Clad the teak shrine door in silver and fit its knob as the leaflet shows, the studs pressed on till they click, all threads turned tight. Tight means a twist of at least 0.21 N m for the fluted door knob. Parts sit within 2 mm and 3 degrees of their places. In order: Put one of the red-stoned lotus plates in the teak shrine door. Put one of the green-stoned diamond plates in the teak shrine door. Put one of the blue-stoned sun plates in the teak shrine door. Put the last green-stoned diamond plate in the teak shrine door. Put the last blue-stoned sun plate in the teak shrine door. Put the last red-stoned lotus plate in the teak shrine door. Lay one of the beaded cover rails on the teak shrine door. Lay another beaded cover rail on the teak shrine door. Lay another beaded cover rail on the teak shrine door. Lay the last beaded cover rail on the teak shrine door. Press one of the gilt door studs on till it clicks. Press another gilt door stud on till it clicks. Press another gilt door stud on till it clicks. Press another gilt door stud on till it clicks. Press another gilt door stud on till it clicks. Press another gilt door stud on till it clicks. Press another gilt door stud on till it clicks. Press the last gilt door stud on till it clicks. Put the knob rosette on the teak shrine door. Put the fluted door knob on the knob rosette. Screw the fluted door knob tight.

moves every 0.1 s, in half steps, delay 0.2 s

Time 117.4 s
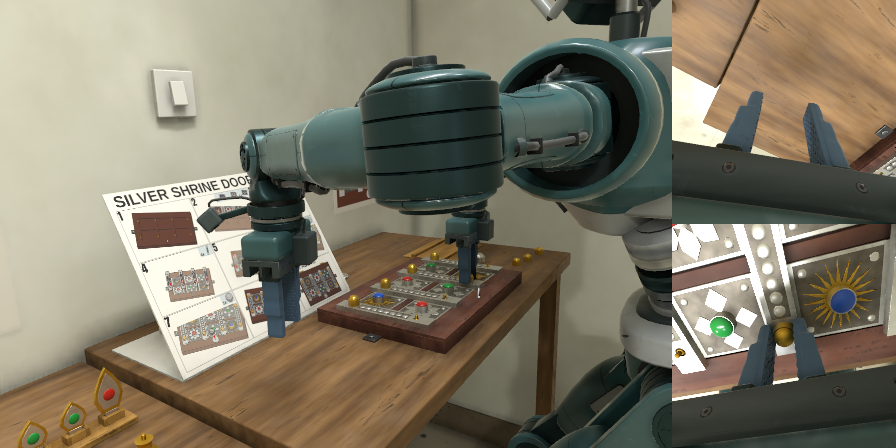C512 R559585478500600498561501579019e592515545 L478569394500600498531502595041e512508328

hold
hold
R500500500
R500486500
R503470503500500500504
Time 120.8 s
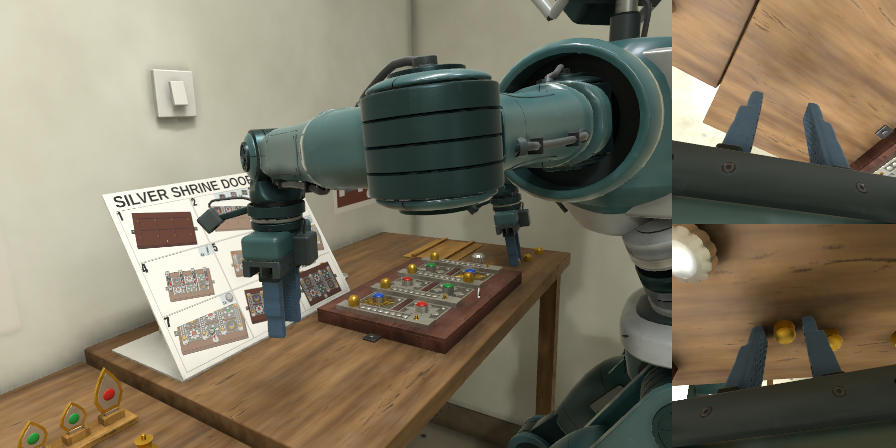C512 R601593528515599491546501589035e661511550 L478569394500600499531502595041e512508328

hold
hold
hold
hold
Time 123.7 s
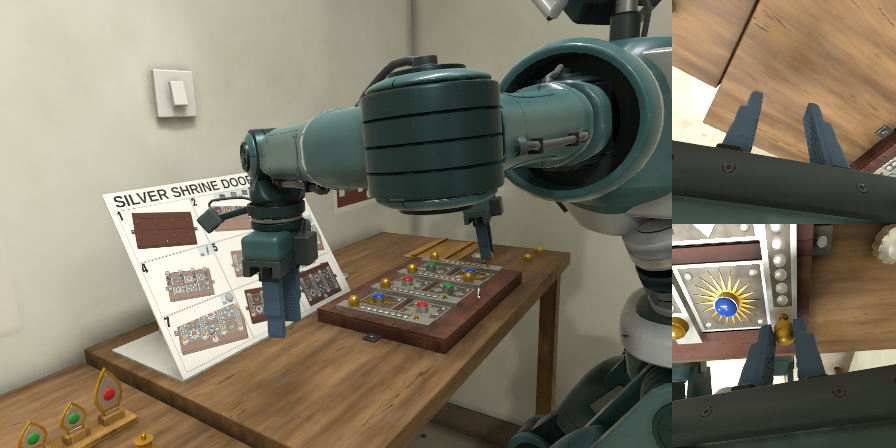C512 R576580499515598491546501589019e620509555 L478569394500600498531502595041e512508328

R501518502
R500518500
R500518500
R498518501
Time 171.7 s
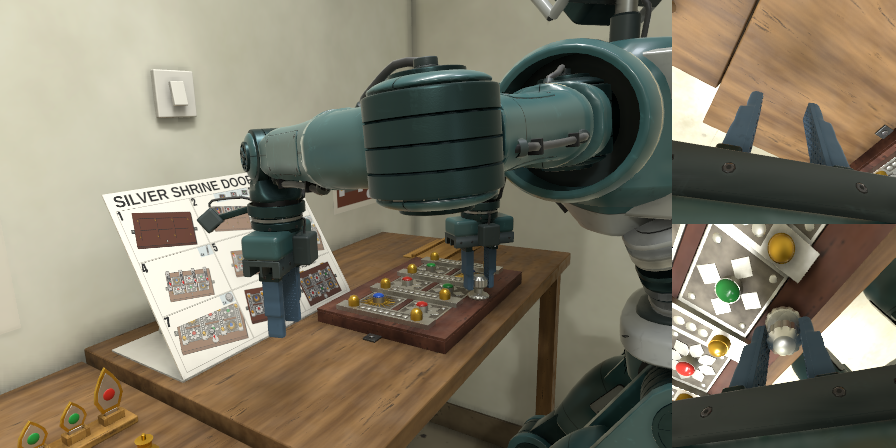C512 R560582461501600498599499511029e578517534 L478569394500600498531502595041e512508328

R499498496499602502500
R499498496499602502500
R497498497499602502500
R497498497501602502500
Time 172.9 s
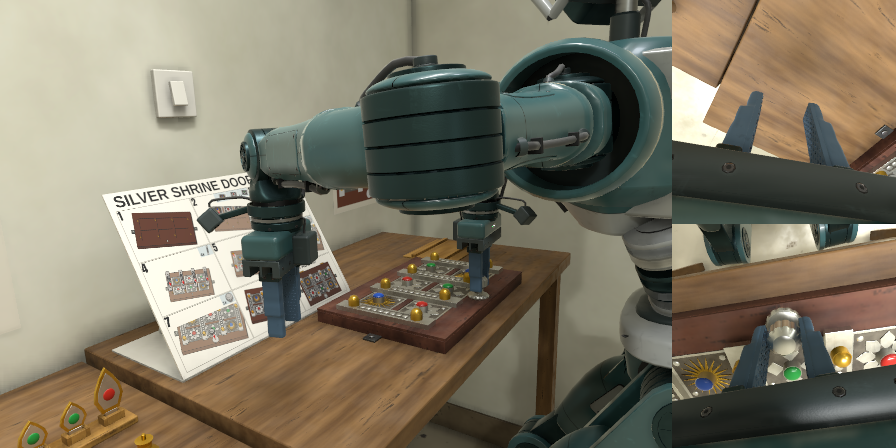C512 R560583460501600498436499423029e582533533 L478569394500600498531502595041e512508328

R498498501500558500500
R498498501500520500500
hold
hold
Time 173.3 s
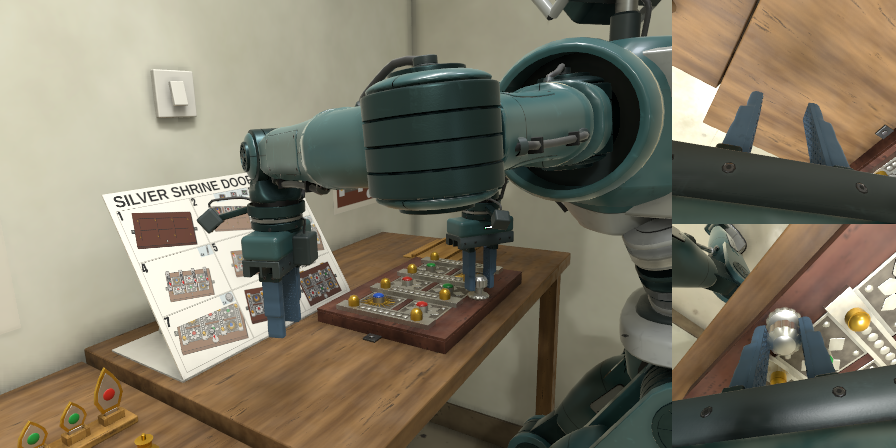C512 R560583460500600498405500468029e584539532 L478569394500600498531502595041e512508328

R498498501500498500510
hold
R500498500500500500500
hold
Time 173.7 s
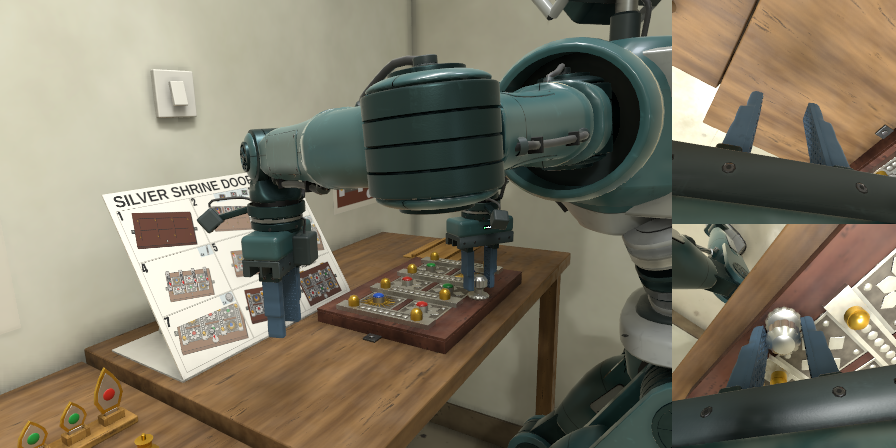C512 R560582460500600498405499469037e584539532 L478569394500600498531502595041e512508328

R502500499500492500500
R500502500500456500500
R500502500500418500500
R500500500500400500500
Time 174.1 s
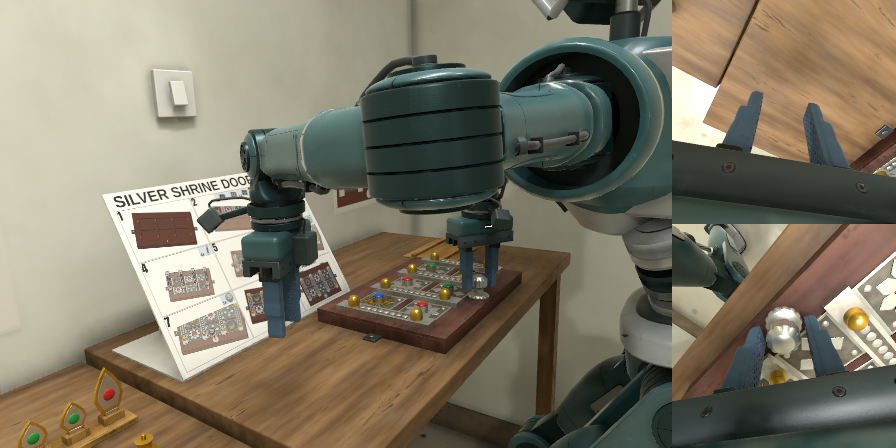C512 R560582460500600498407499462039e584538532 L478569394500600498531502595041e512508328

R500500500500396500500
R500500500500396500500
R500500500500398500500
R500498500500398500500
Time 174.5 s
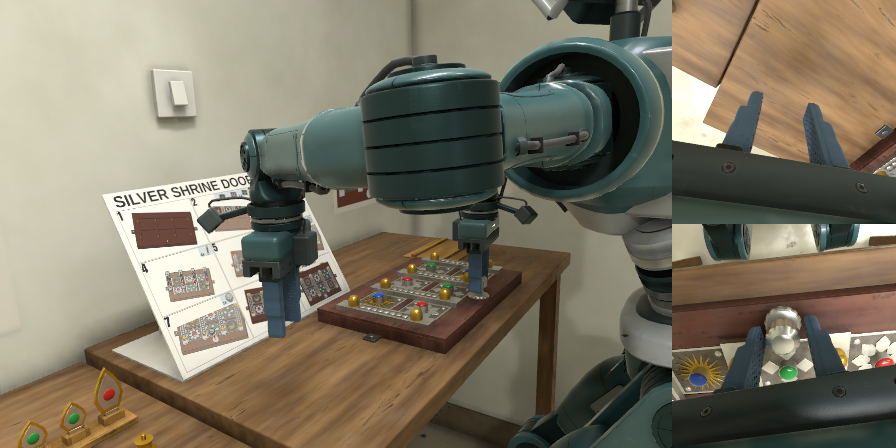C512 R560582460500600498468498405039e582531533 L478569394500600498531502595041e512508328

R500498500500398500500
R500500500500398500500
R500500500500398500500
R500500500500398500500
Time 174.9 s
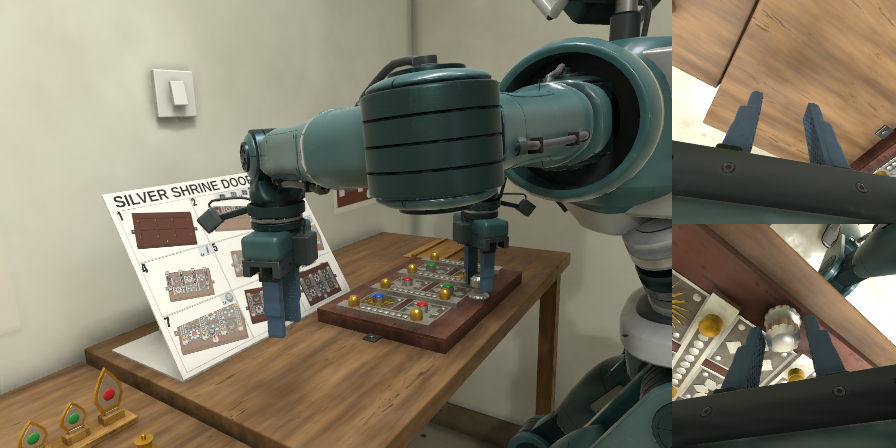C512 R560582460501600498535498406039e580527534 L478569394500600498531502595041e512508328

R500500500500396500500
R500500500500396500500
R500500500500398500500
R500500500500398500500
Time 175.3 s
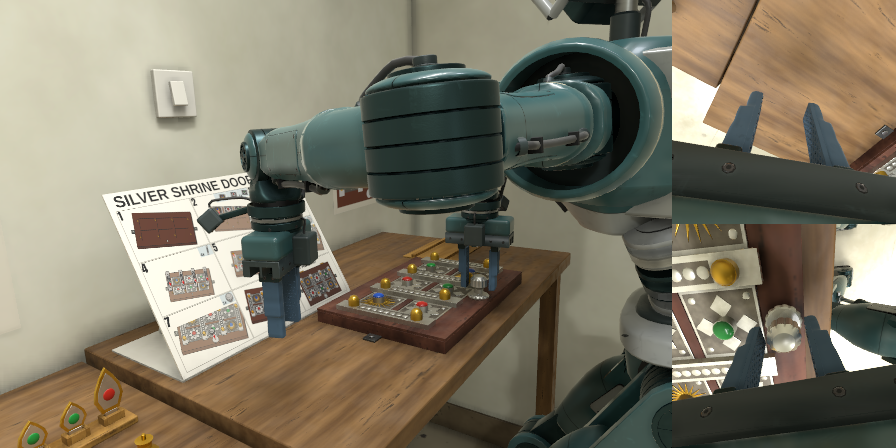C512 R560582460500600498595499468039e578521534 L478569394500600498531502595041e512508328

R500500500500398500500
R500500500500398500500
R500500500500398500500
R501500502500396500500
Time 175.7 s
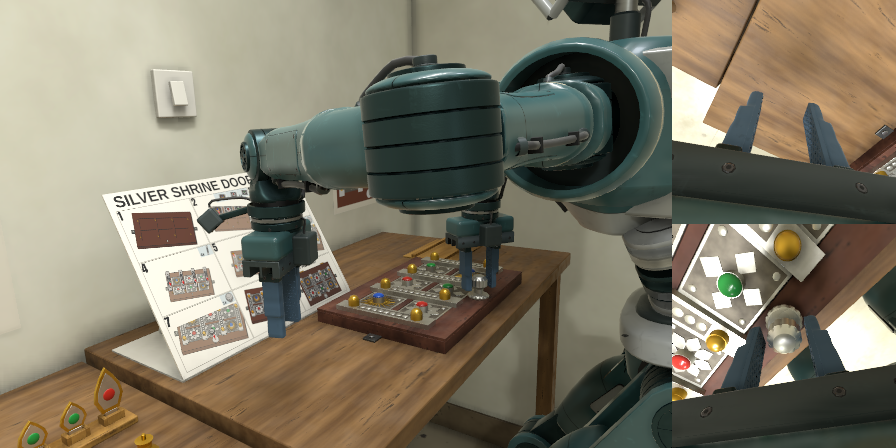C512 R560582460500600498593500536039e578517534 L478569394500600498531502595041e512508328

R500500500500396500500
R500500500502398499500
R500500500502398499500
R498498501500398500500e494472494
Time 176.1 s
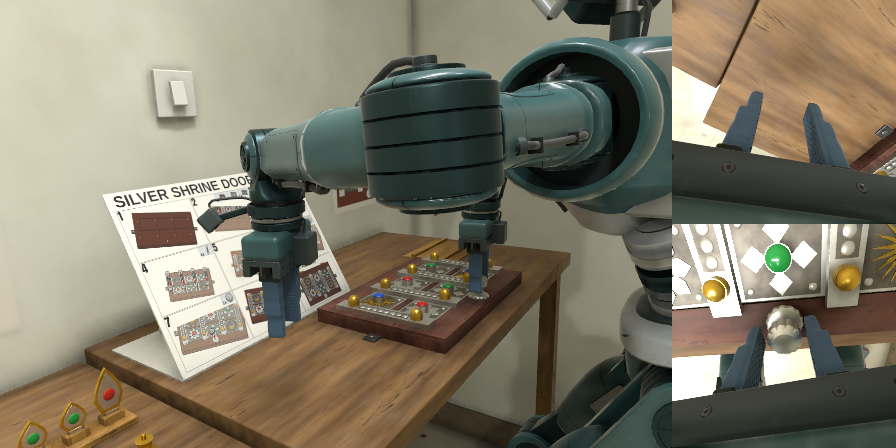C512 R560583460500600498531502595039e576512533 L478569394500600498531502595041e512508328

R500498500500398500500
R500500500500398500500
R500500500500404500500
R500500500500440500500
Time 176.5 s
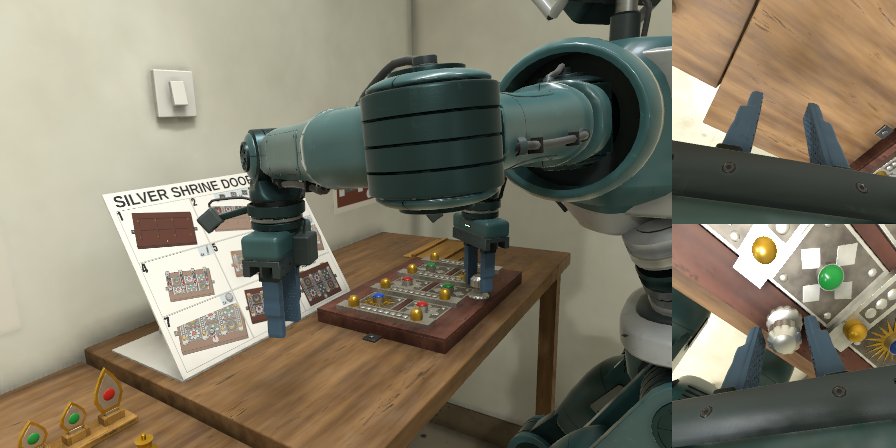C512 R560582460500600498464502593039e575507532 L478569394500600498531502595041e512508328

hold
hold
R500500500502500499461
hold
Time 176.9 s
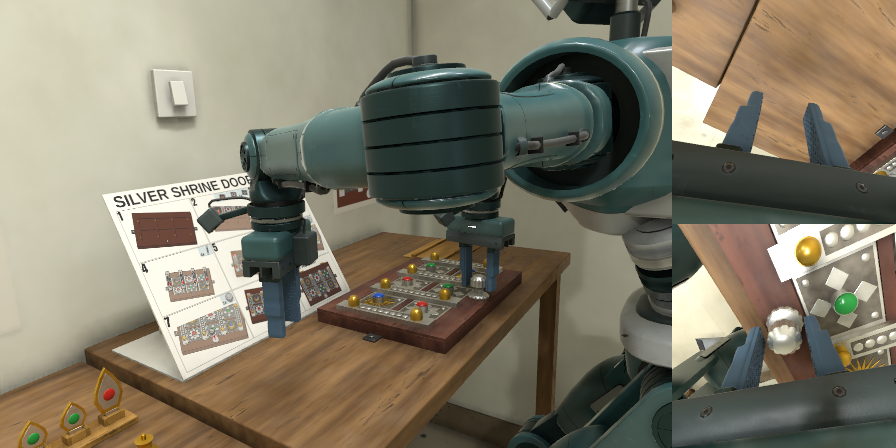C512 R560582460500600498433502574039e575506532 L478569394500600498531502595041e512508328

hold
hold
hold
hold
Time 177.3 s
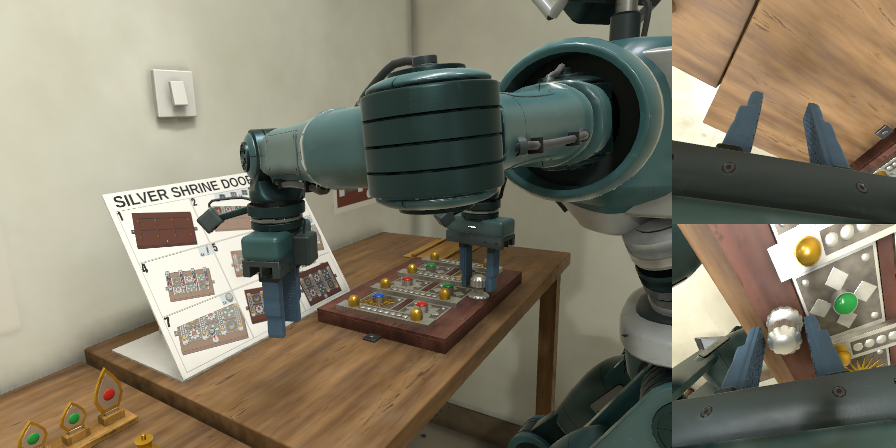C512 R560582460500600499433501574039e575505532 L478569394500600498531502595041e512508328

hold
R500500500
R500500500500508500500
R500500500498544501500
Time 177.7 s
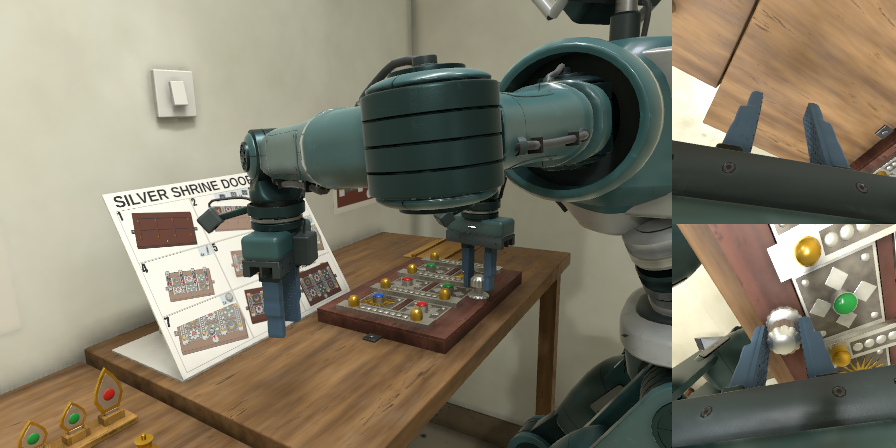C512 R560582460500600498433501574029e575505532 L478569394500600498531502595041e512508328

R500500500498582501500
R500500500500600500500
R500500500500604500500
R500500500498602501500
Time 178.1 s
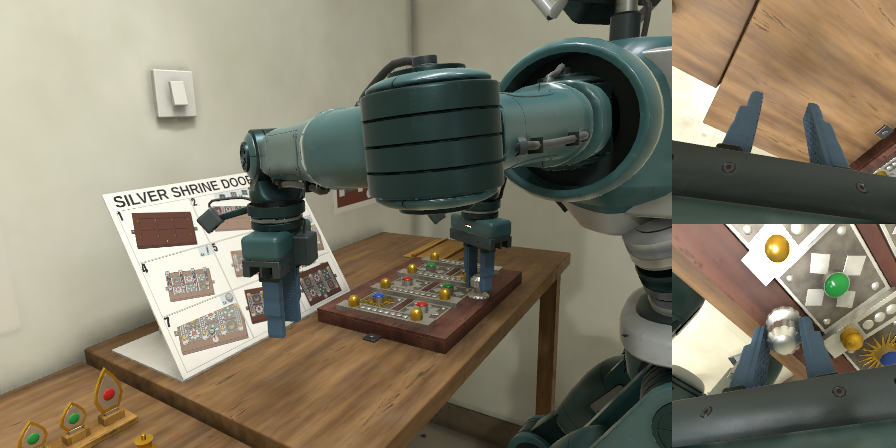C512 R560582460500600498470502595029e575507532 L478569394500600498531502595041e512508328

R500500500498602501500
R499500498498604501500
R499500498498604501500
R499500498498602501500
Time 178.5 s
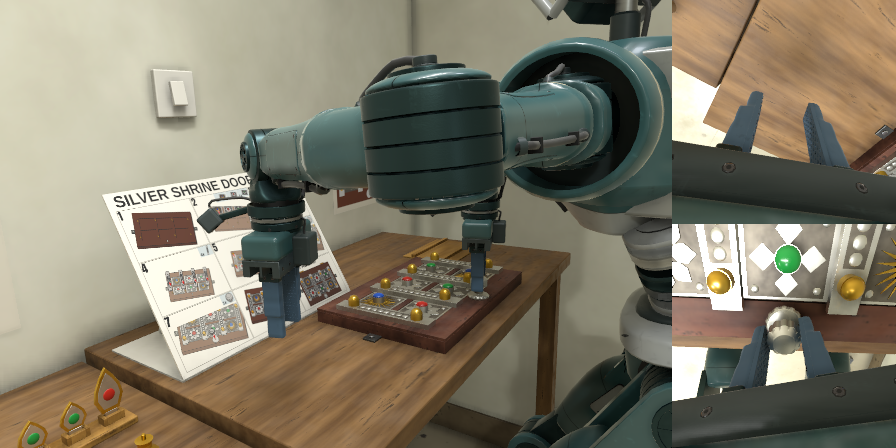C512 R560582461501600499546501589029e576511533 L478569394500600498531502595041e512508328

R499500498498602501500
R499500498498602501500e504514501
R499500498499604502500
R499500496499604502500
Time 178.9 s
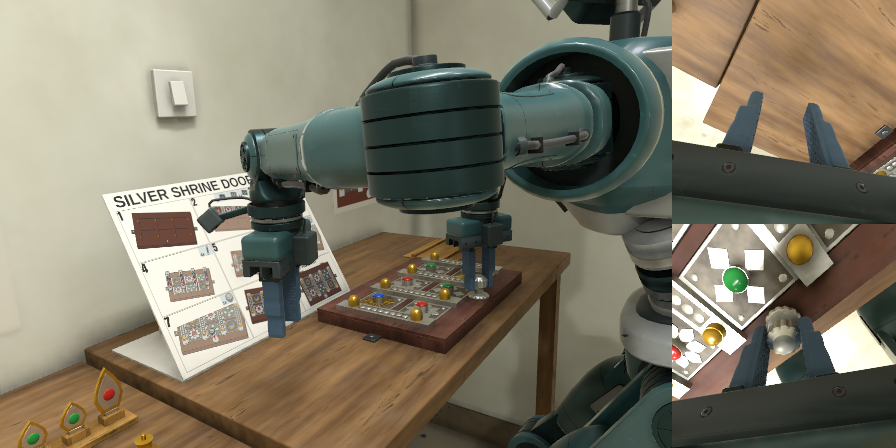C512 R560582461501600498595499530029e577516534 L478569394500600498531502595041e512508328

R499500496499602502500
R499500496501602502500
R499500496501602502500
R497500497499604502500
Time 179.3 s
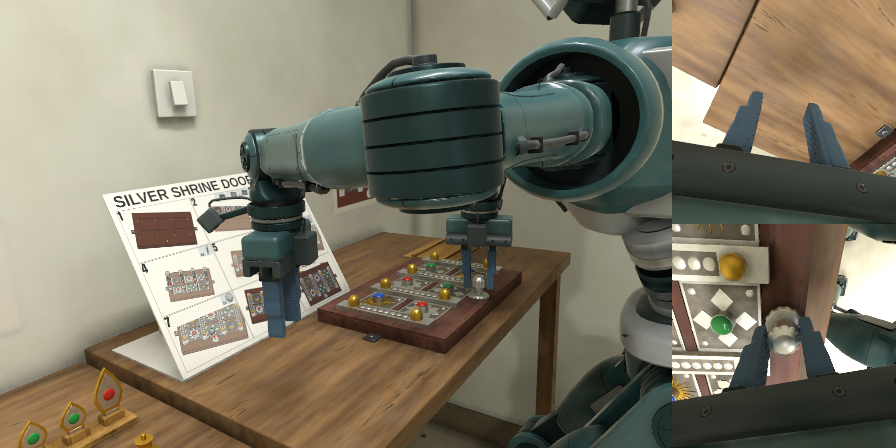C512 R560582461501600498588498453029e579520534 L478569394500600498531502595041e512508328

R497500497499604502500
R497500497501602502500
R498500499501602502500
R498500499501602502500e505520496
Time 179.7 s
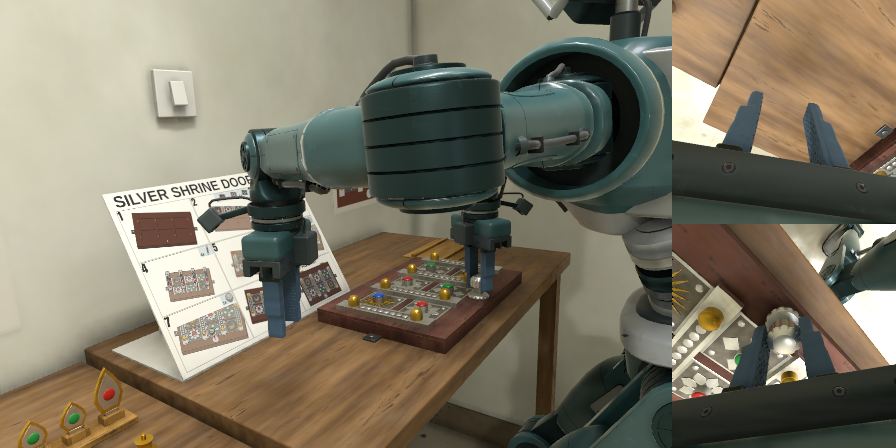C512 R560582461501600498529498404029e580526534 L478569394500600498531502595041e512508328

R498500499501604502500
R498500499501604502500
R498498499501602502500
R498498499500602500500
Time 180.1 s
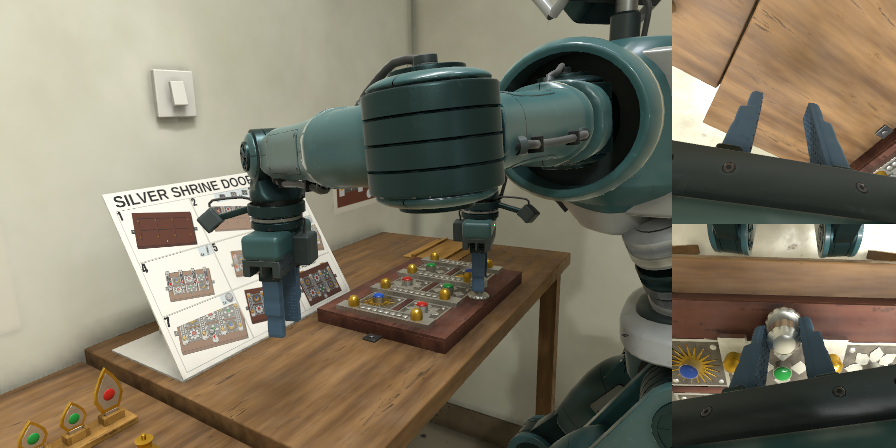C512 R560582460501600497452498412029e582531533 L478569394500600498531502595041e512508328

R498498501500596500500
R498498501500560500500
hold
hold
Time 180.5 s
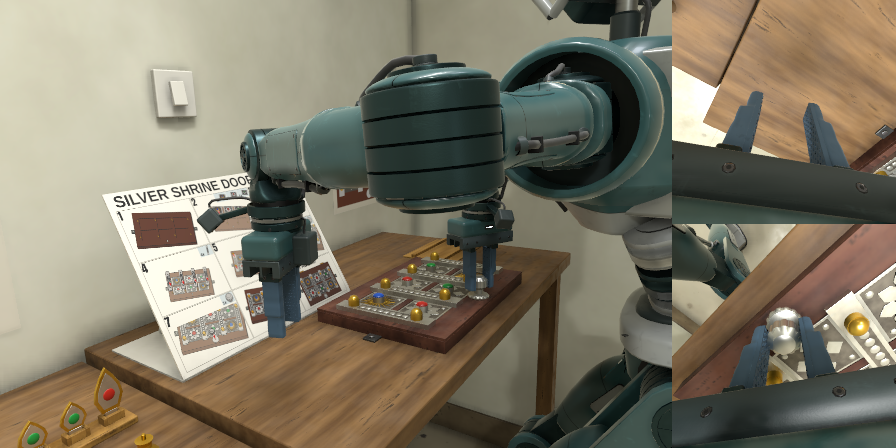C512 R560583460500600498406499465029e584538532 L478569394500600498531502595041e512508328

hold
R498498501500500500510
hold
hold
hold
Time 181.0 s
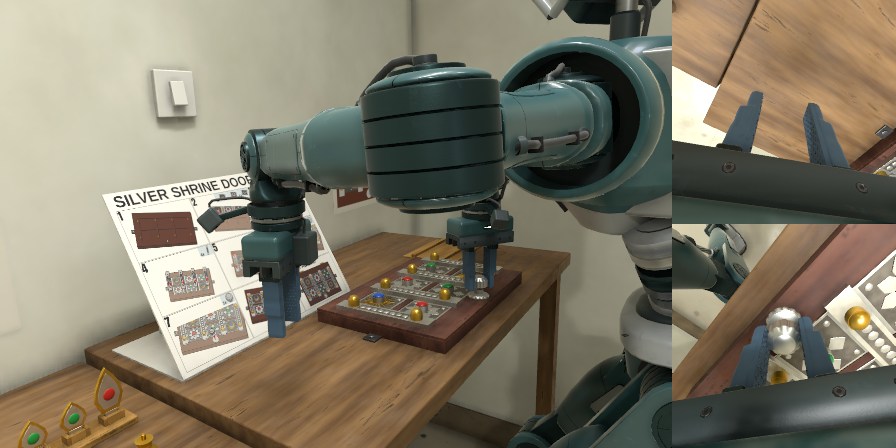C512 R560583460500600498405499469030e584539532 L478569394500600498531502595041e512508328

R502502499500476500500
R502502499500434500500
R500500500500406500500
R500500500500398500500
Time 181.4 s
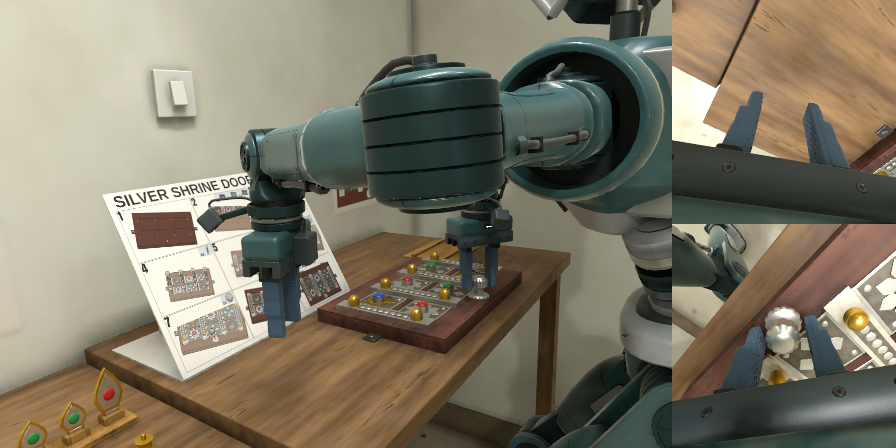C512 R560582460500600498407499462039e584538532 L478569394500600498531502595041e512508328

R500500500500398500500
R500500500500398500500
R500498500500398500500
R500500500500398500500e491468505
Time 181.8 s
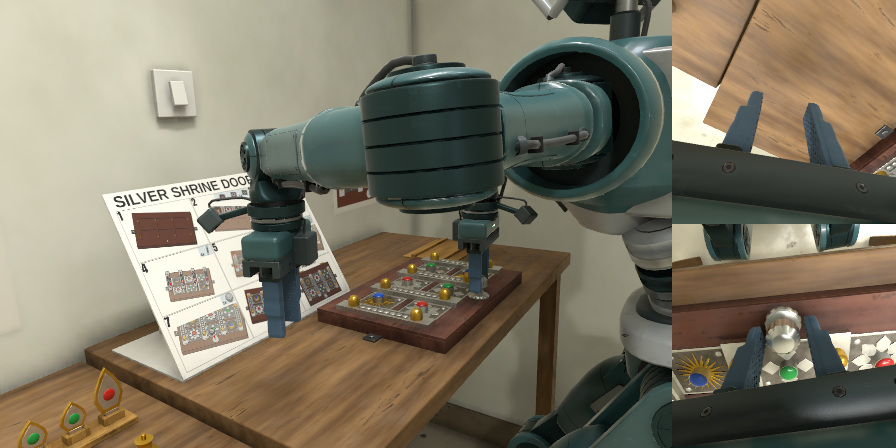C512 R560582460500600498467498405039e582531533 L478569394500600498531502595041e512508328

R500500500500396500500
R500500500500396500500
R500500500500398500500
R500500500500398500500
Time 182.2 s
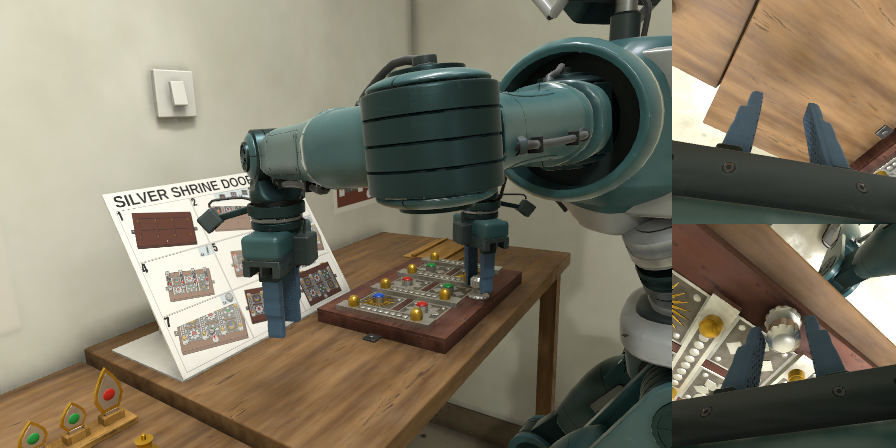C512 R560582460501600498544498410039e580524534 L478569394500600498531502595041e512508328

R500498500500398500500
R500500500500396500500
R500500500500396500500
R500500500500398500500
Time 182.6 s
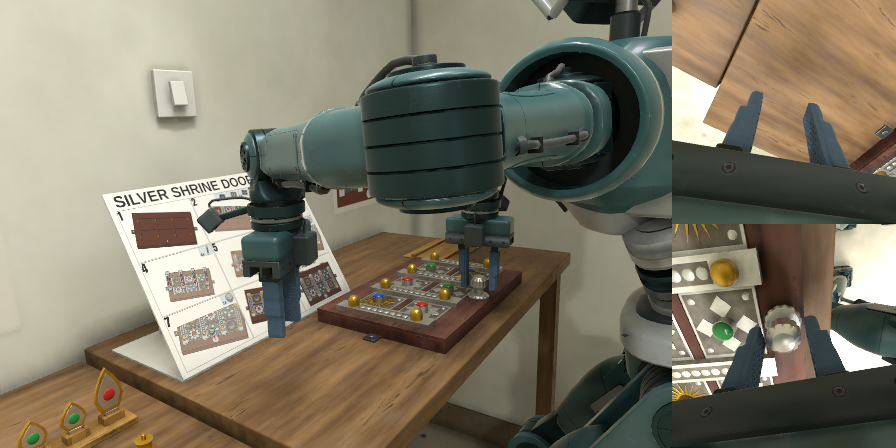C512 R560582460500600498595499468039e578519534 L478569394500600498531502595041e512508328

R500500500500398500500
R500500500500398500500
R500500500500398500500
R500498500500398500500
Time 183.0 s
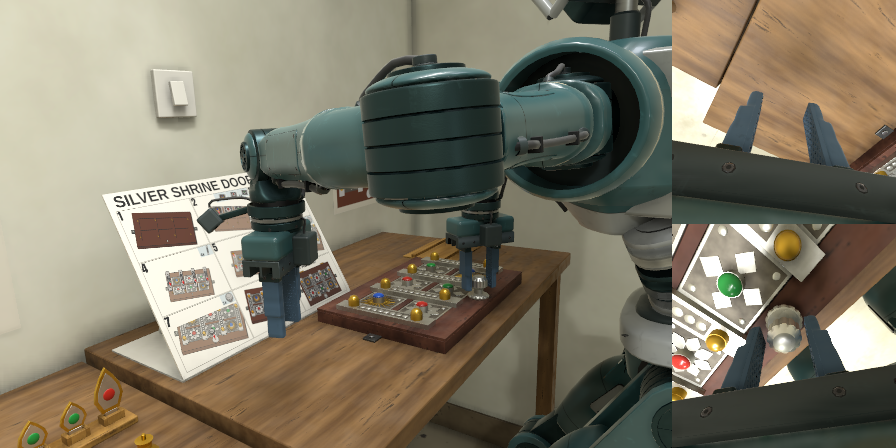C512 R560582460500600498593501536039e577516534 L478569394500600498531502595041e512508328

R500500500502398499500
R500500500502396499500
R498500501500398500500
R500500500500398500500
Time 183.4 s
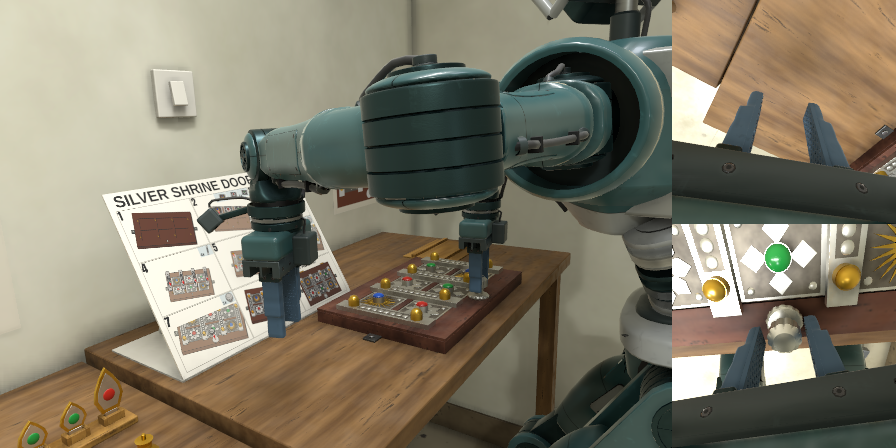C512 R560582460500600498541501591039e576512533 L478569394500600498531502595041e512508328

R500500500500396500500
R500500500500396500500
R500500500502422499500
R500500500502464499500
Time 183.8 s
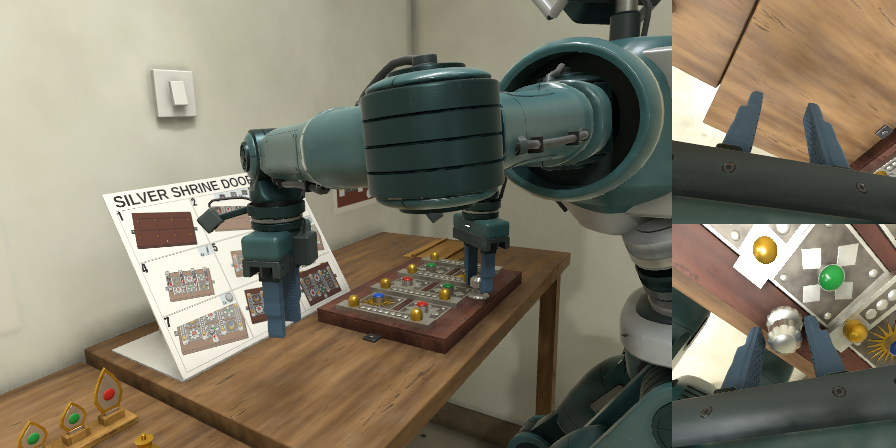C512 R560582460500600498463502593039e576508532 L478569394500600498531502595041e512508328

hold
hold
R500500500500500500461
hold
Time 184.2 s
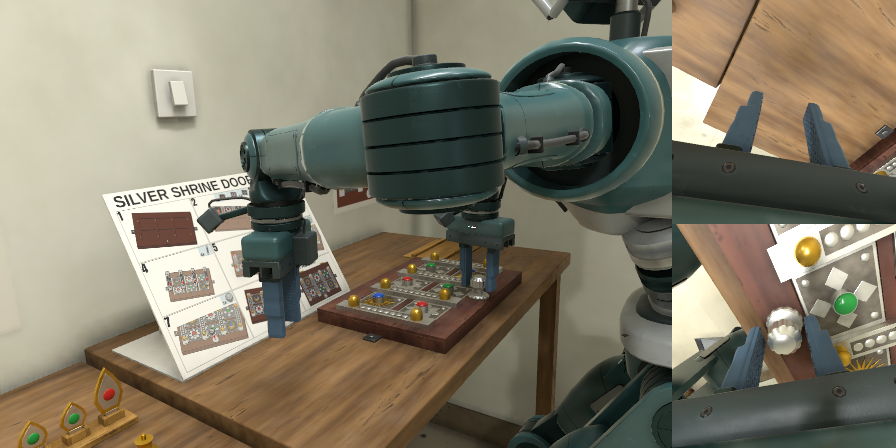C512 R560582460500600498433501574039e575506532 L478569394500600498531502595041e512508328

hold
hold
hold
hold
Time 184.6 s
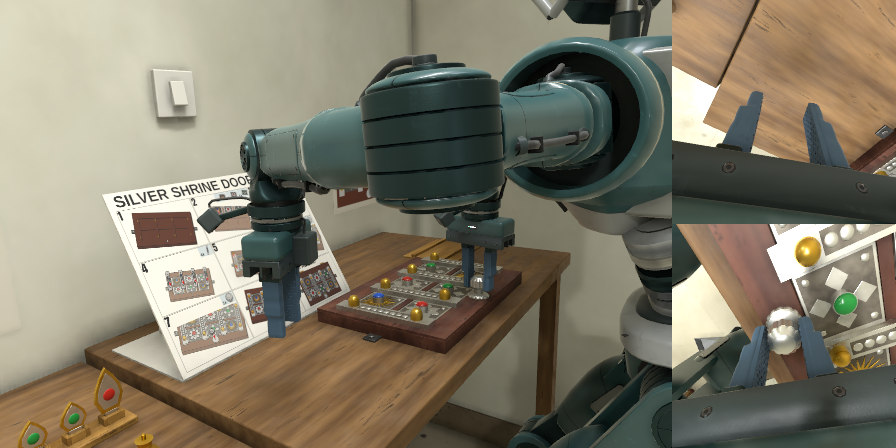C512 R560582460500600498433501574029e575506532 L478569394500600498531502595041e512508328

R500500500500524500500
R500500500498566501500
R500500500498594501500e504510505
R500500500500602500500
R500500500500602500500
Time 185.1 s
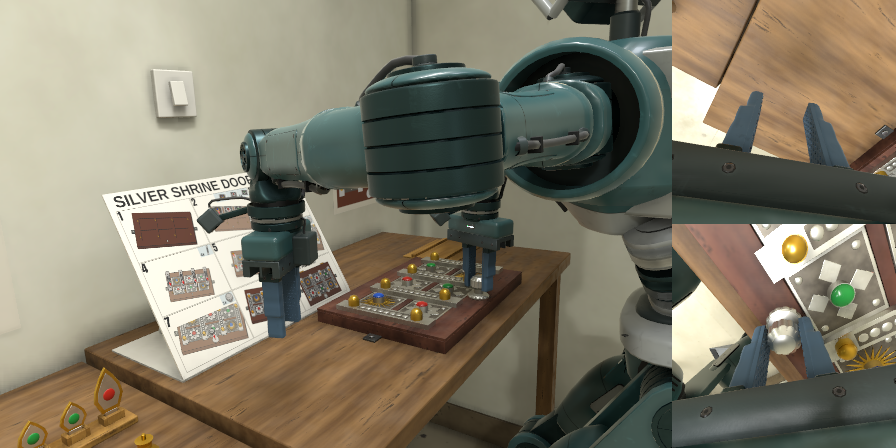C512 R560582460500600498461501592029e575508532 L478569394500600498531502595041e512508328

R500500500498602501500
R502500499498602501500
R501500498498604501500
R501500498498604501500
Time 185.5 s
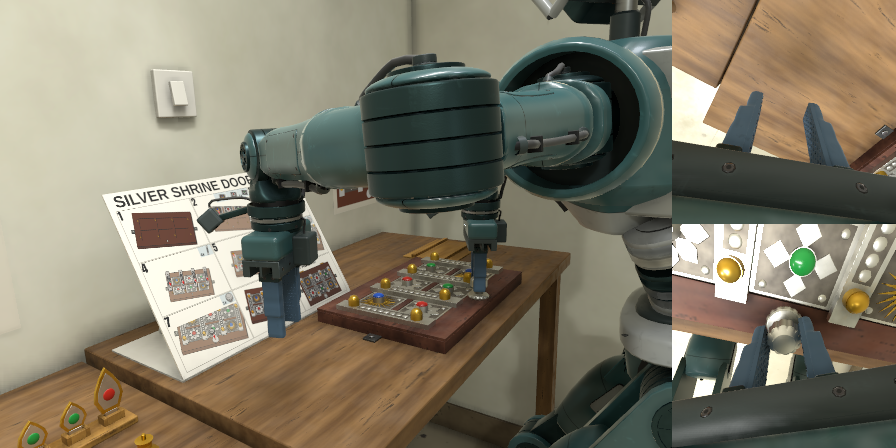C512 R560582461500600499537501593029e576512533 L478569394500600498531502595041e512508328

R501498498498602501500
R499498498498602501500e505514503
R499498498498604501500
R499498496499604502500
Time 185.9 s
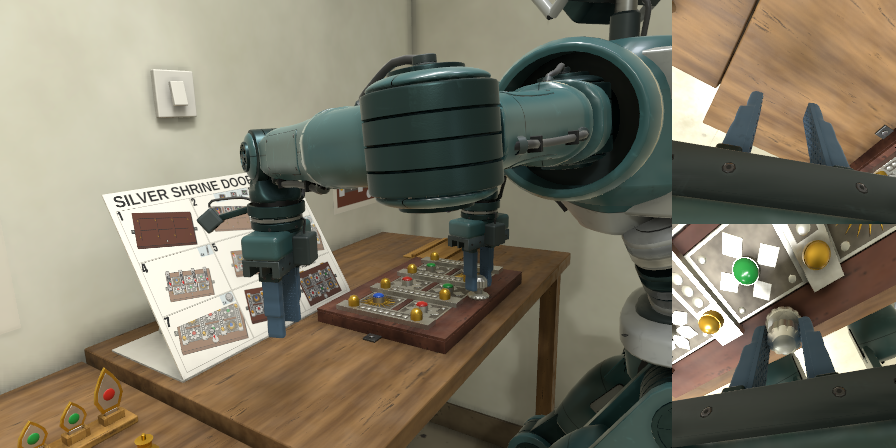C512 R560583461501600499588500548029e577515533 L478569394500600498531502595041e512508328

R499498496499602502500
R499498496499602502500
R499498496499602502500
R499498496499604502500
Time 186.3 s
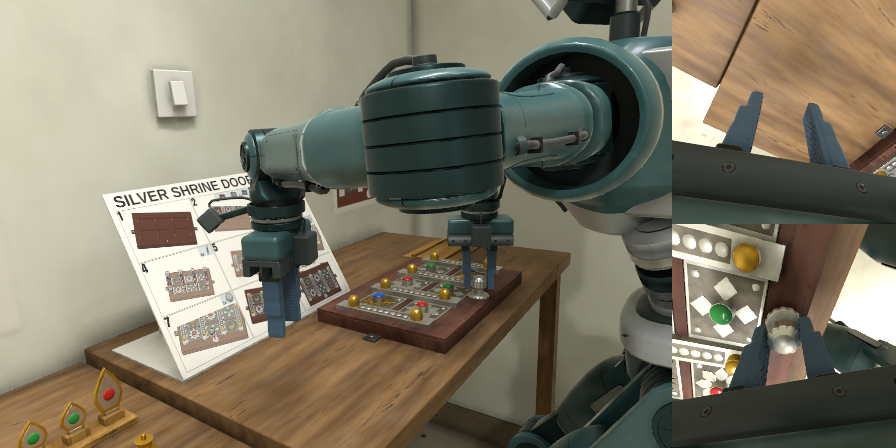C512 R560583461501600499596498471029e578519534 L478569394500600498531502595041e512508328

R497498497499604502500
R497498497501602502500
R497498497501602502500
R498498499501604502500
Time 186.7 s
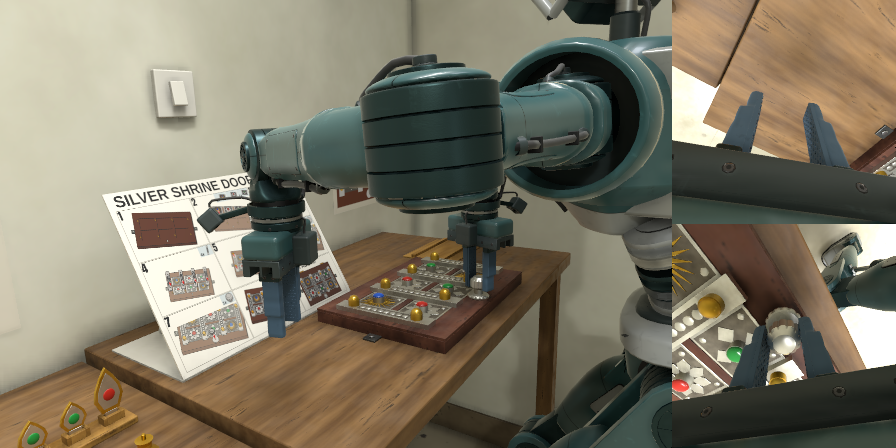C512 R560583461502600498538497408029e580526534 L478569394500600498531502595041e512508328

R498498499501604502500e505520496
R498498499501602502500
R498498499501602502500
R498498499502604501500
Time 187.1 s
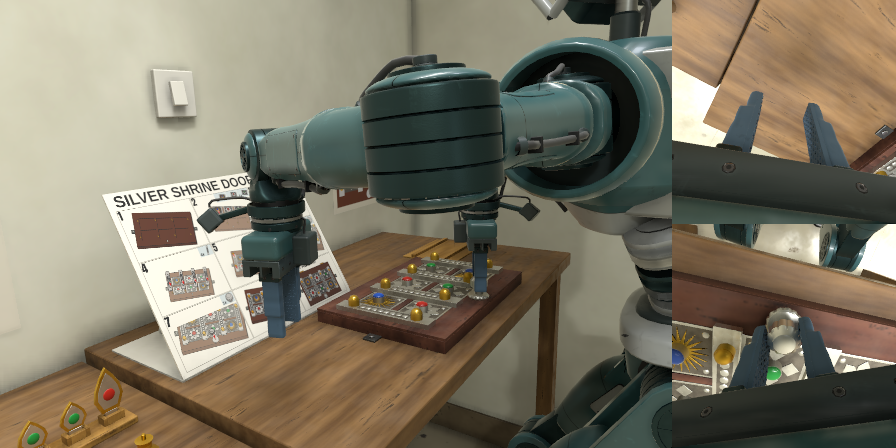C512 R560583460501600497471498404029e582531534 L478569394500600498531502595041e512508328

R498498501502602501500
R498498501500578500500
R498498501500538500500
hold
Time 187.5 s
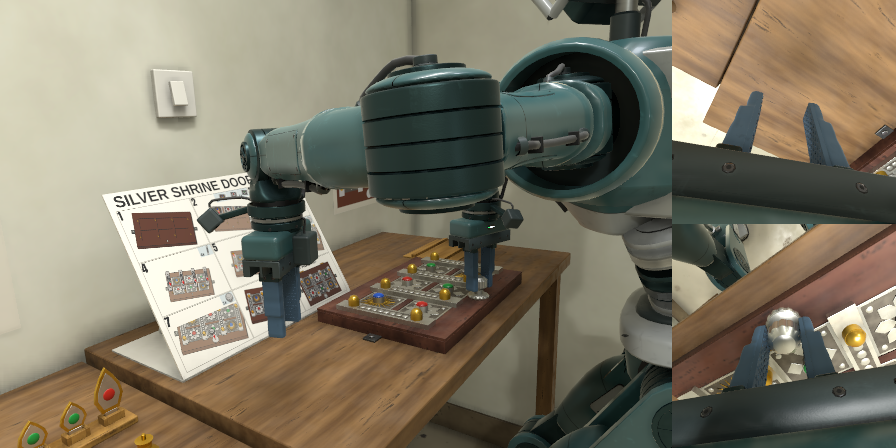C512 R560583460500600498412499453029e584537532 L478569394500600498531502595041e512508328

hold
R498498501500500500510
hold
hold
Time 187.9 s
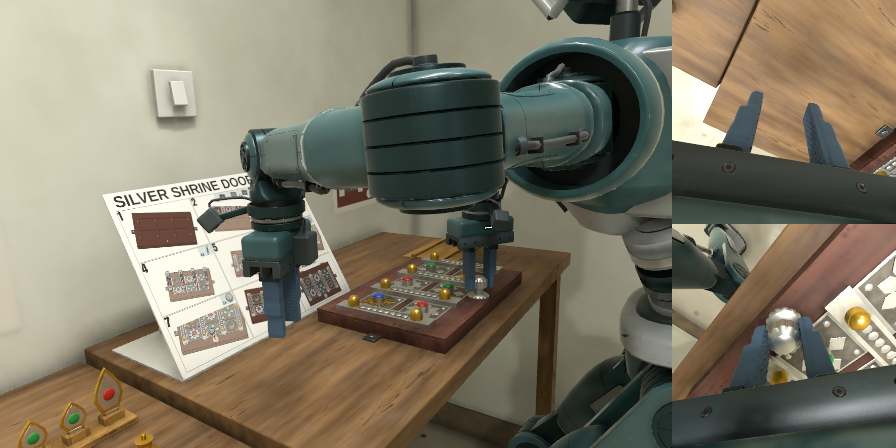C512 R560583460500600498405499469029e584538532 L478569394500600498531502595041e512508328

hold
R502500499500492500500
R502500499500456500500
R500500500500418500500
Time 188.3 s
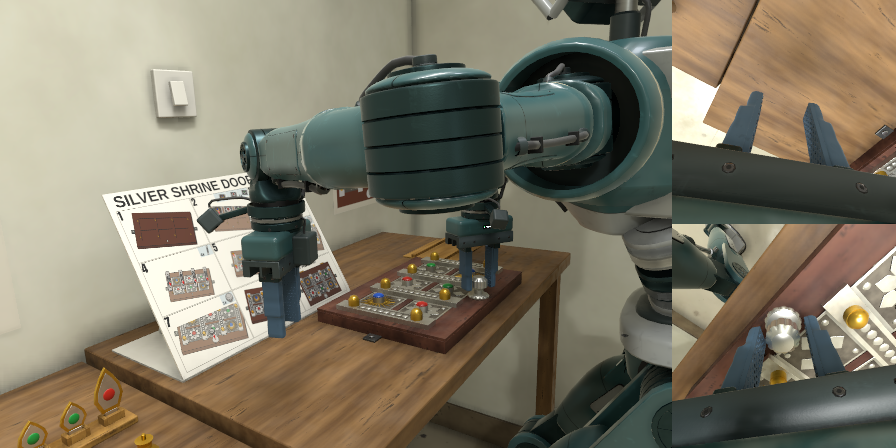C512 R560582460500600498405499469039e584538532 L478569394500600498531502595041e512508328

R500500500500400500500
R500500500500396500500
R500500500500398500500
R500500500500398500500
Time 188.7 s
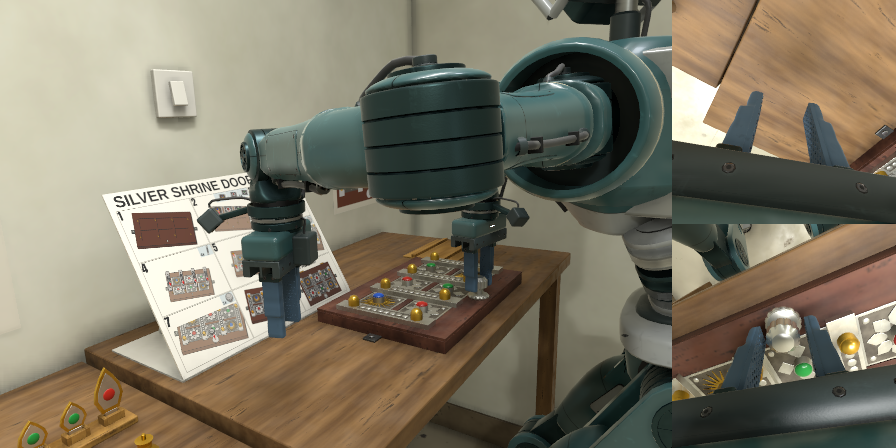C512 R560582460500600498434498425039e583534533 L478569394500600498531502595041e512508328

R500500500500398500500
R500500500500398500500e490466503
R500500500500396500500
R500500500500396500500
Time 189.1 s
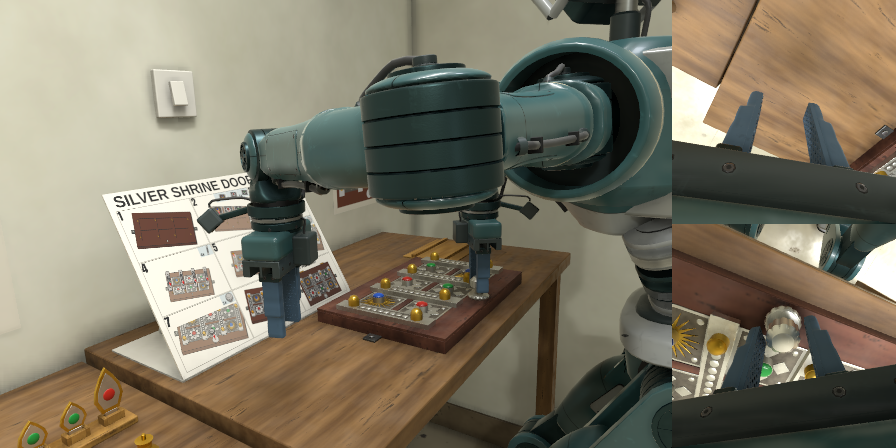C512 R560582460500600498516498401039e580526534 L478569394500600498531502595041e512508328

R500500500500398500500
R500498500500398500500
R500500500500398500500
R500500500500396500500
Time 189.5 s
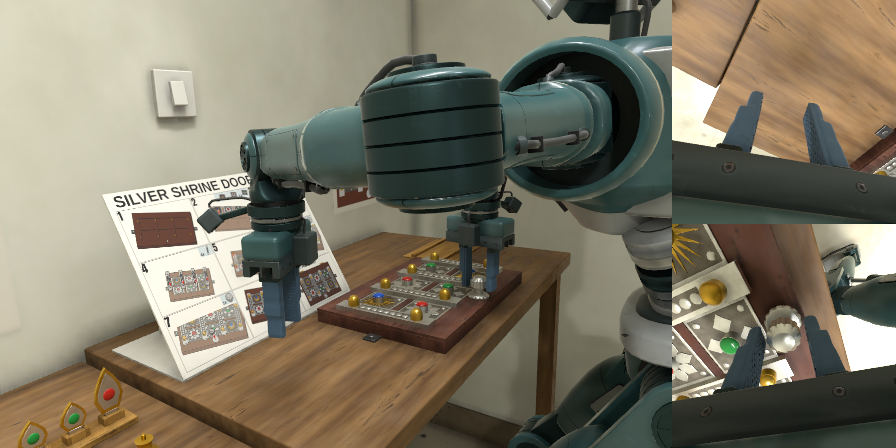C512 R560582460500600498581498442039e579520534 L478569394500600498531502595041e512508328

R500500500500396500500
R500500500500398500500
R500500500500398500500
R500500500500398500500
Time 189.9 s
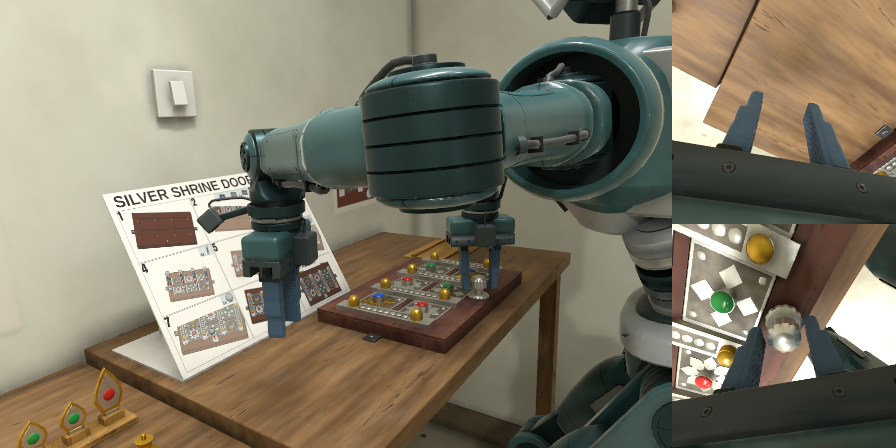C512 R560582460500600498600500507039e578517534 L478569394500600498531502595041e512508328

R500500500500398500500
R500500500502398499500
R500500500502398499500
R498498501500396500500
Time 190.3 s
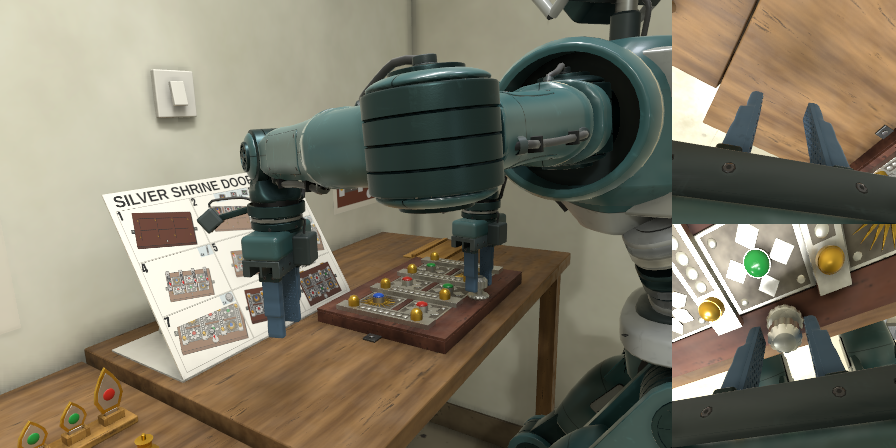C512 R560583460500600498558501581039e576512533 L478569394500600498531502595041e512508328

R500498500500396500500
R501500502500398500500
R500500500500398500500
R500500500500404500500
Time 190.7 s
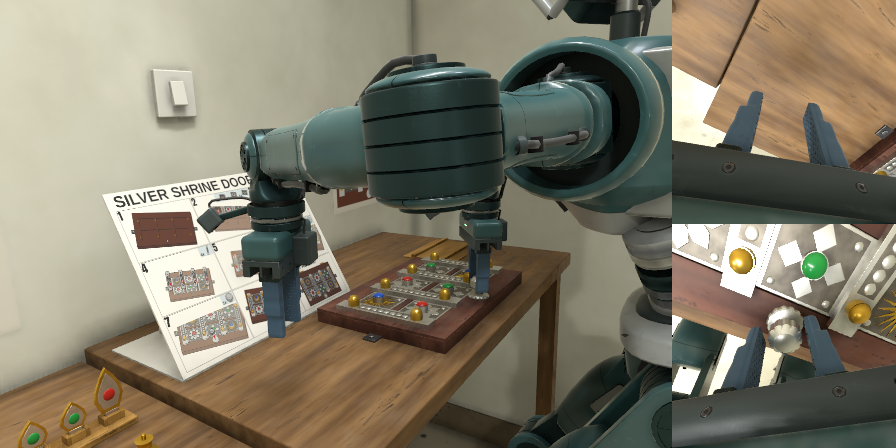C512 R560582460500600498492502600039e576509532 L478569394500600498531502595041e512508328

R500500500502440499500
hold
R500500500500498500500
R500500500500500500461
